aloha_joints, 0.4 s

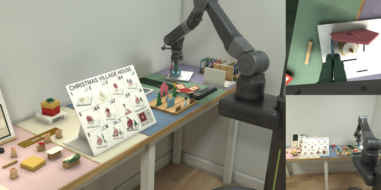R joints 12 58 68 -7 50 -29, 648 -214 921, 5 -11 -99, 37 -92 12, 2. Torso joints 537. Base. Camera -585 1718 1580, 58 -74 -34, -78 -62 2
[0.209, 1.007, 1.195, -0.130, 0.874, -0.509, 0.02, 0.537, 0.000, 0.000, 0.000]

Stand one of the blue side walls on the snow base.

[0.203, 1.021, 1.197, -0.133, 0.859, -0.500, 0.00, 0.537, 0.000, 0.000, 0.000]
